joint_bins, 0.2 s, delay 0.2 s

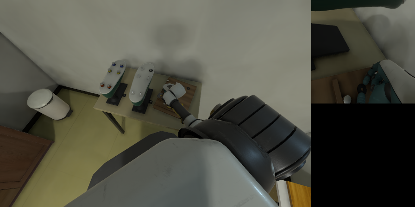R joints -3 17 82 5 -43 19, 420 -374 8, 1 0 -100, 96 -26 1, 9, tips 17 29 107, 18 63 108, 6 43 67, -10 40 60, -21 39 54. Torso joints 441. Base. Head -33 61. Camera 45 -40 786, 40 -26 -88, -54 -84 0

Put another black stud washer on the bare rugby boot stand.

126 133 148 135 111 123 0 128 128 128 128 128 128 128 128 128 128 128 128 128 128 128 128 128 128 128 128 128
